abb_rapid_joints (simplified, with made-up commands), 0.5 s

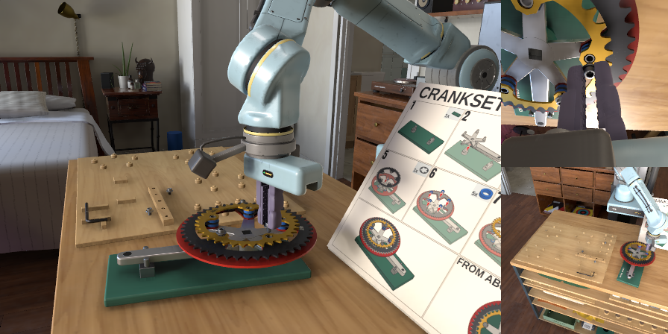R joints 2 60 45 82 -65 68 -163, 613 233 931, -1 0 -100, -32 95 1, 9. Torso joints 580. Base. Camera 822 714 1156, -34 -89 -29, -93 35 1
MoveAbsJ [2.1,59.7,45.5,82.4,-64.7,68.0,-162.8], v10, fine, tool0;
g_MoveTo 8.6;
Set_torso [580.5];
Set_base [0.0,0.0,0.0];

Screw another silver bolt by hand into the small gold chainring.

MoveAbsJ [1.9,60.6,45.0,82.6,-65.0,66.9,-162.0], v30, fine, tool0;
g_MoveTo 6.9;
